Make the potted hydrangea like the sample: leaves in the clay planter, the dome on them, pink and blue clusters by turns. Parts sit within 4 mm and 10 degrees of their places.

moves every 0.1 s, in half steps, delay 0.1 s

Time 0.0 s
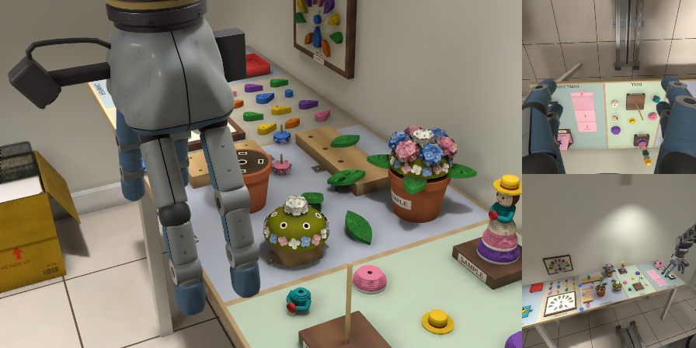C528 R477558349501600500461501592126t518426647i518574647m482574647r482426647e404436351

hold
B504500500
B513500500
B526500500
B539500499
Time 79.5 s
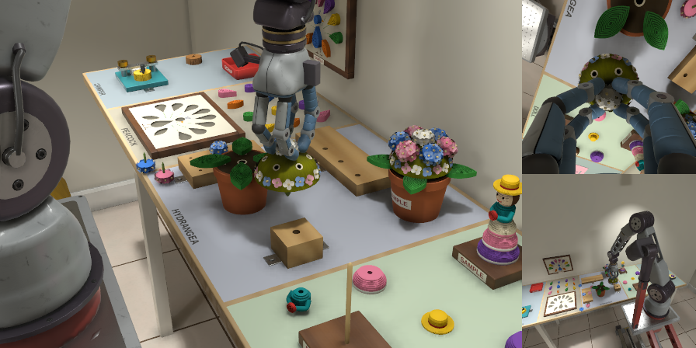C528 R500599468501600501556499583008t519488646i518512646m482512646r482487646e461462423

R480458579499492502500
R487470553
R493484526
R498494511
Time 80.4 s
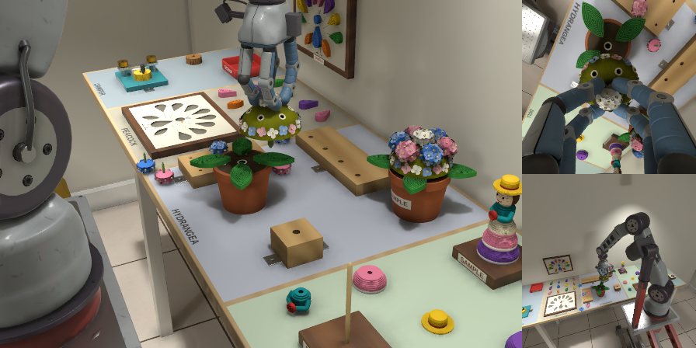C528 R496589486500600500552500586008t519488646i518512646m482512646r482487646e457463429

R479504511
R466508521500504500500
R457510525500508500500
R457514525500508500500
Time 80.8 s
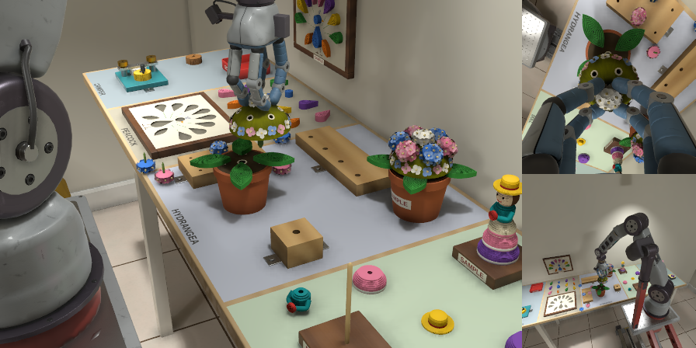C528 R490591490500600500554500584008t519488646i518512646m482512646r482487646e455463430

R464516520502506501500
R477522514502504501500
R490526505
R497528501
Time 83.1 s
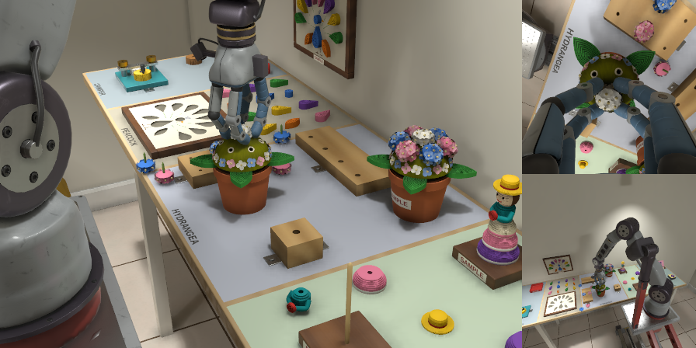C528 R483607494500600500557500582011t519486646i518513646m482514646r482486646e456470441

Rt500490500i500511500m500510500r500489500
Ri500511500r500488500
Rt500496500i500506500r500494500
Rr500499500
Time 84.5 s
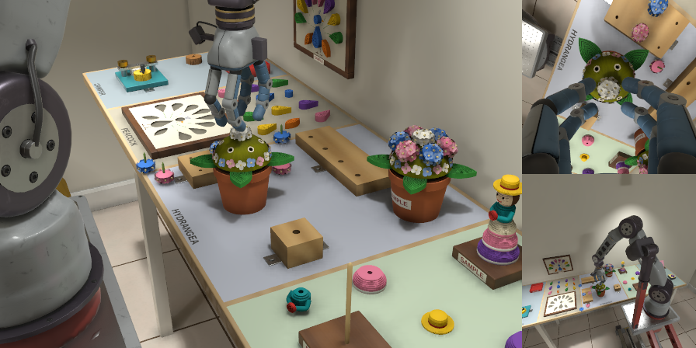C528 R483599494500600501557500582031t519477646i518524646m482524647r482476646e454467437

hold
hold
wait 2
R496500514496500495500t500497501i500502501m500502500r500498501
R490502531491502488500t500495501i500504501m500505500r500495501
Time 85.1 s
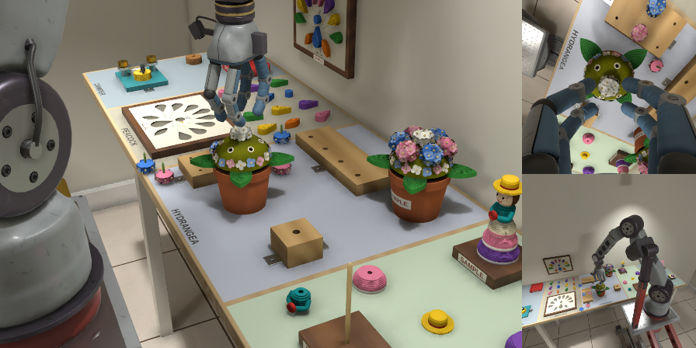C528 R483598494500600500557500582031t519477646i518524646m482524647r482476646e454466436

R479512557482502475500i500504500
R474524578472502462500r500497500
R471546586462502451500
R474562578459504444500i500501500
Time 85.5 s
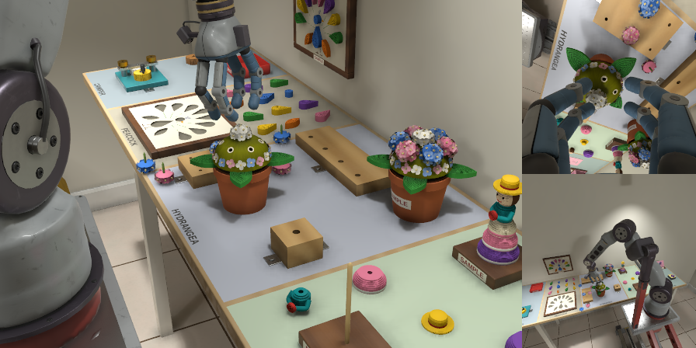C528 R480600505517598487558501581040t519472647i518528647m482528647r482472647e448473449

R478576564463504445500
R482578548471502452500
R487564532479500469500
R493542519489500484500
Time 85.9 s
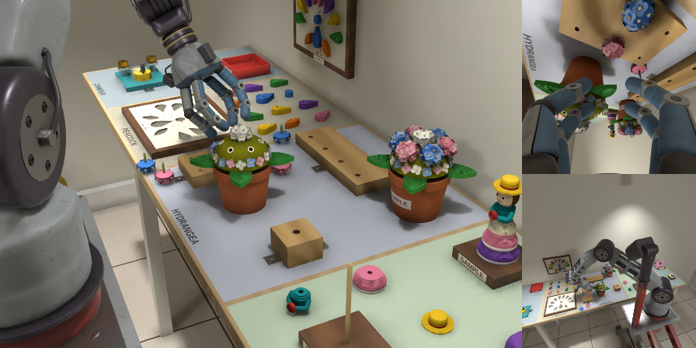C528 R476615518550577462561500580040t519472647i518528646m482529647r482472647e437500475

R499520506495500492500
hold
hold
hold
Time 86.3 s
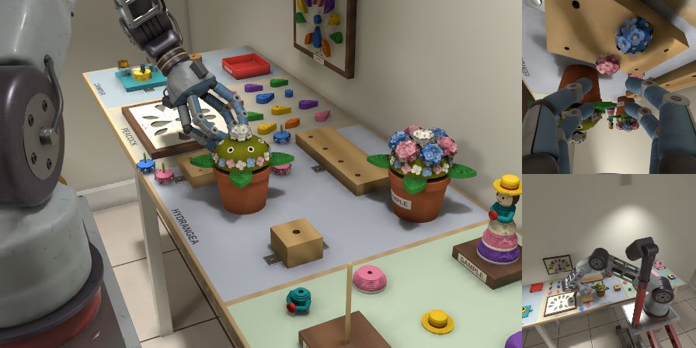C528 R475620520556571457561500579040t519472647i518528646m482529647r482472647e434510480

R503510499
R507522497
R511532493501500503500
R511538490
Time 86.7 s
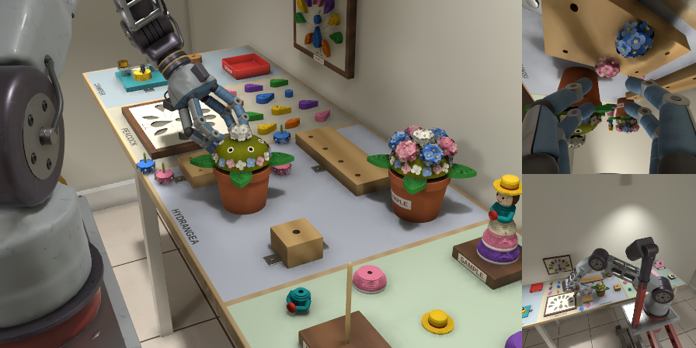C528 R476623520556571457561500580040t519472647i518528646m482529647r482472647e435511481

R510532492499500502500
R506520494
R504508498
hold
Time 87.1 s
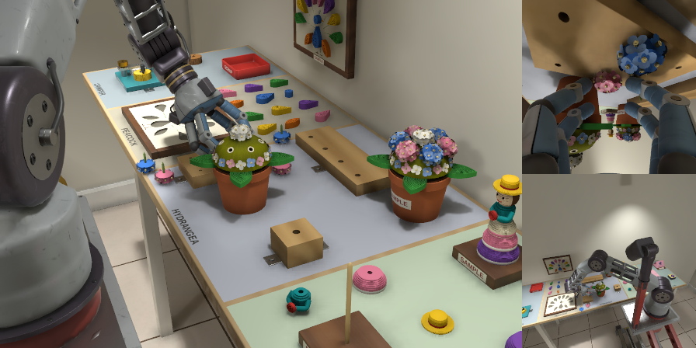C528 R478629518555571457561501580040t519472647i518528646m482529647r482472647e437514482

hold
Rt500505500i500497501m500496500r500504500
Rt500506500i500496501m500494500r500506500
Rt500506500
Rt500504500i500495500m500495500r500505500
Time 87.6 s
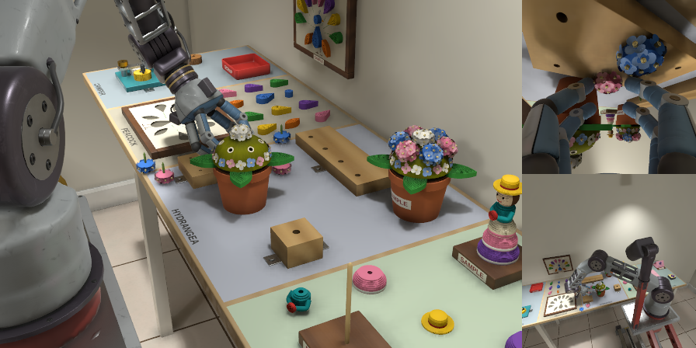C528 R478629519556572458560500580035t519476647i518527647m482525647r482475647e437514482

Rt500502499i500497499m500499499r500501499
Rt500505498i500494498m500495498r500505498
R501502498
R500496500i500495499m500496499r500504499
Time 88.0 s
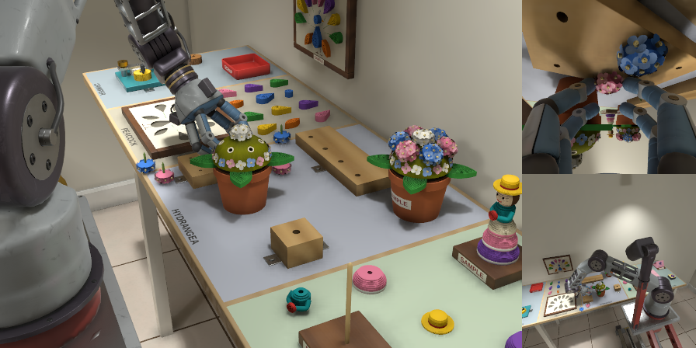C528 R478629518556571457560500580030t519478646i518524646m482521646r482480646e437514482

R500482500
R500464500
R496440491m500499500
R493418473
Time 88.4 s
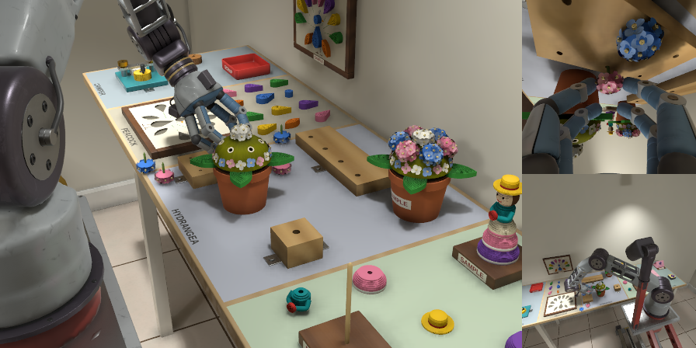C528 R478624518555572457561501580029t519479646i518524646m482518645r482483645e437511481

R490404454501496505500
R489404442502490515500
R492406432503482525500
R499412425506476532500
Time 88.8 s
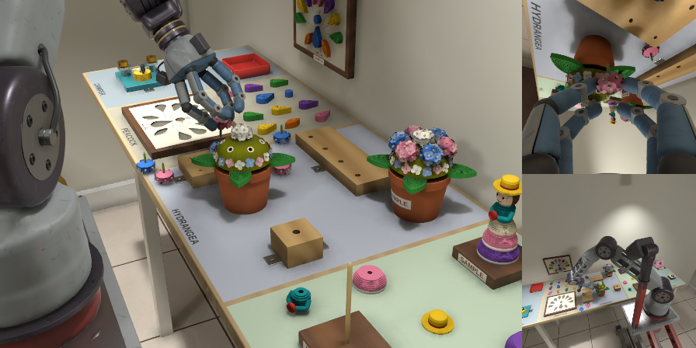C528 R476604508552576462556504583029t519479646i518524646m482517645r482483645e436491469

R508418421510472537500
R517424419511468540500
R535438420512464538500
R561462427514464534500
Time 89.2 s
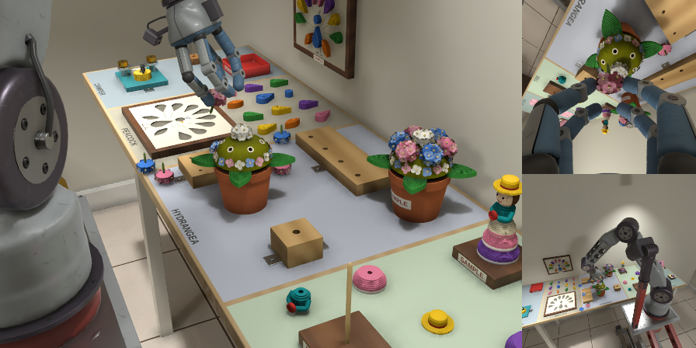C528 R478587491536591479533509594029t519479646i518524646m482517645r482483645e439467442

R579498455516466531500
R586534494516468528500
R580558526512474519500
R567566543508484510500
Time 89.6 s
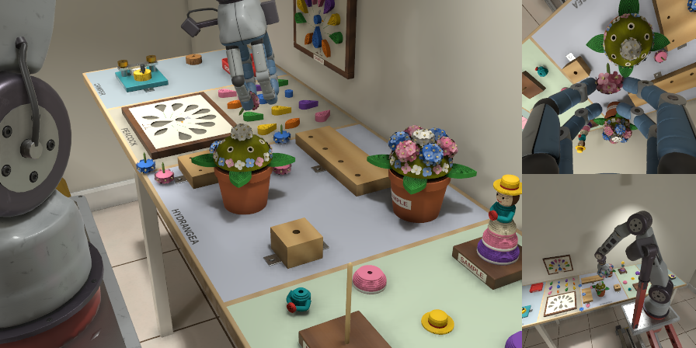C528 R494589485518598496508502600029t519479646i518524646m482517645r482483645e449460427

R546556544504492505500
R529538534
R514520520
R505508508
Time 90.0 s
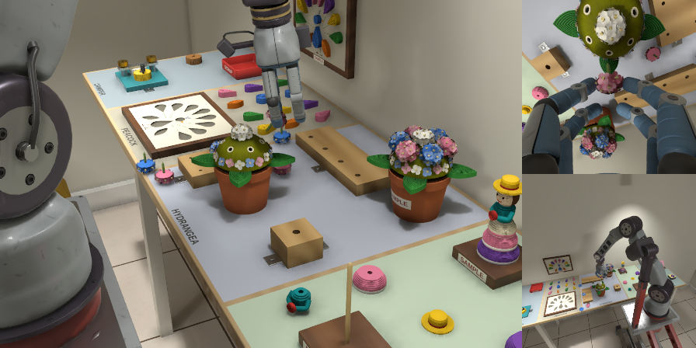C528 R503599493515599500502500600029t519479646i518524646m482517645r482483645e459469437

hold
hold
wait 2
R498500499
hold
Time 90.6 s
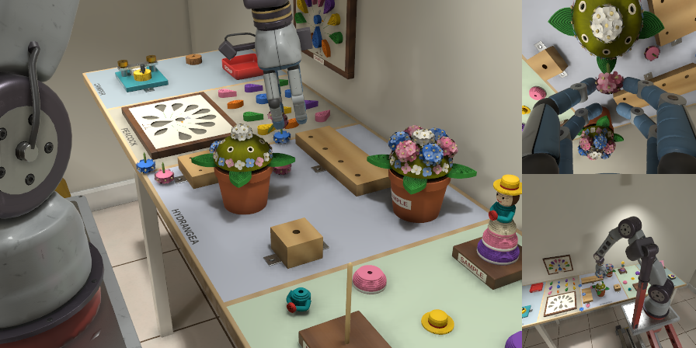C528 R503600493515599500502500600029t519479646i518524646m482517645r482483645e460469438

hold
hold
R496502495500510496500
R493506489502520492500
R489512491503520490500
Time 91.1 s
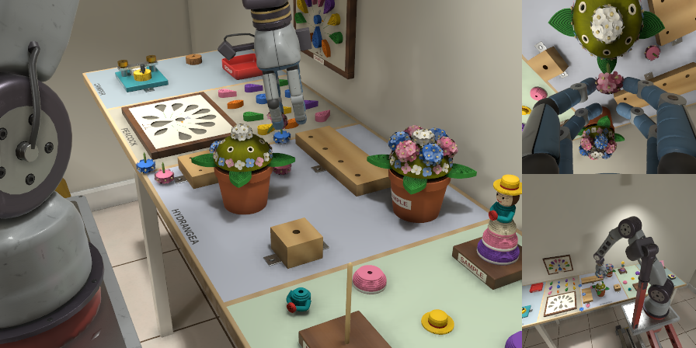C528 R503600493516599499505500600029t519479646i518524646m482517645r482483645e459469438

R487520494504516493500
R483526501
R482528503500498500500
R484524507500488500500
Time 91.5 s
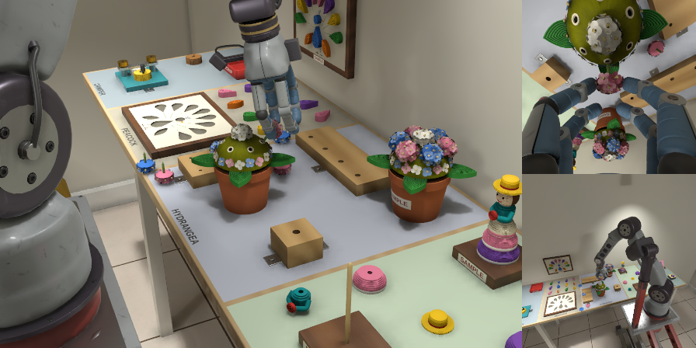C528 R500604492521598500516497599029t519479646i518524646m482517645r482483645e458470439

R488518509500482500500
R493510507500486500500
hold
hold
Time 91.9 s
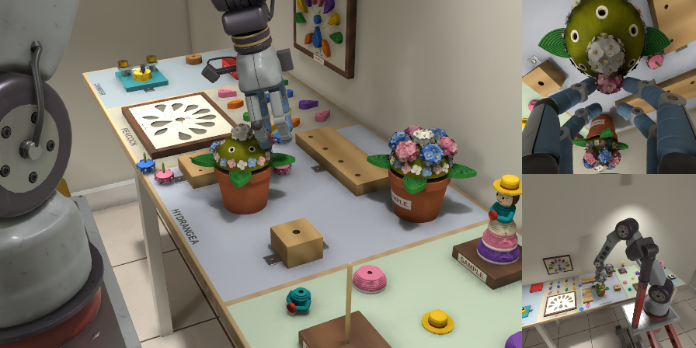C528 R498608493521598502507497600029t519479646i518524646m482517645r482483645e458471442

Rt500502500
Rt500501500i500499500
Rt500499500i500501500
Rm500501500r500499500
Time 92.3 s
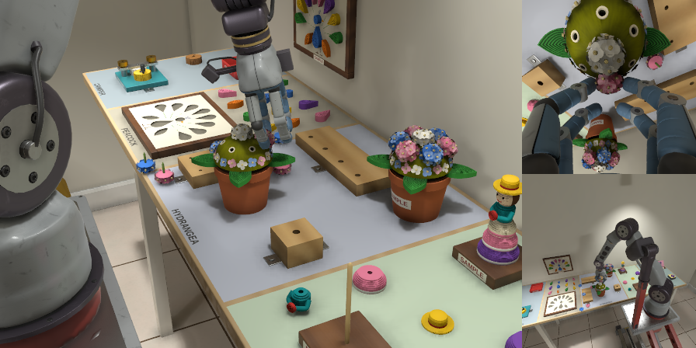C528 R498608493521598502506497600029t519478647i518524646m482517645r482483645e458471442

Rt500499500i500501500m500502500r500498500
Rt500499500i500501500
Rt500498500i500502500m500503500r500497500
Rm500502500r500498500
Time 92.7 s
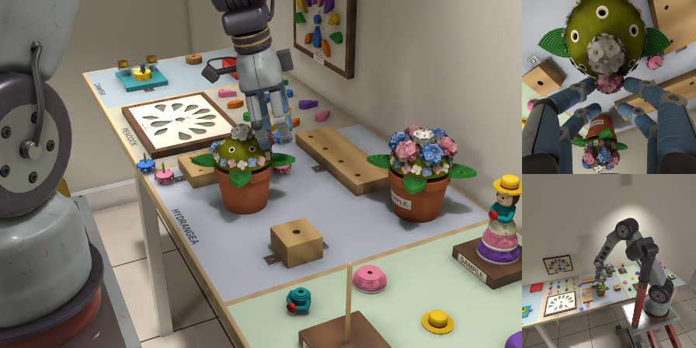C528 R498608493521598502506497600032t519477646i518525646m482519645r482481645e458471442

Ri500501500m500504501r500496501
Rt500499500m500504501r500496501
Ri500499500m500504501r500496501
Rm500503501r500497501
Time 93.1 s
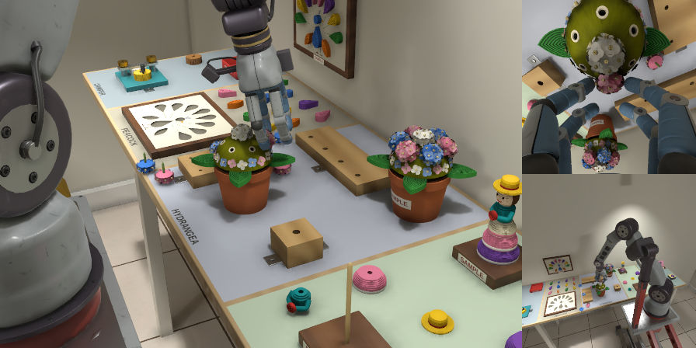C528 R498608493521598502506497600035t519475646i518527646m482522646r482478646e458471442

hold
hold
hold
R502496501
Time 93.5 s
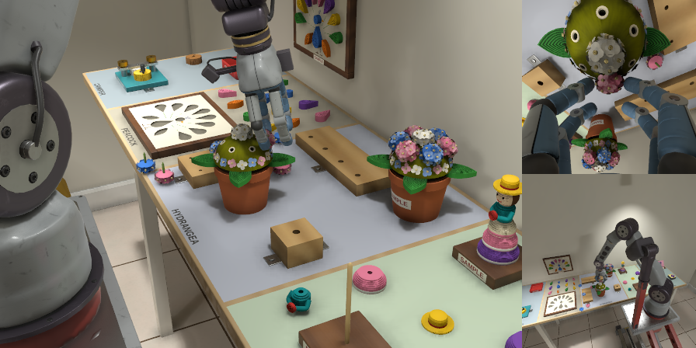C528 R498608493521598502506497600035t519475647i518526646m482525647r482475647e458471442

R503488499
R505474499
R504462505
R490454524500498493500
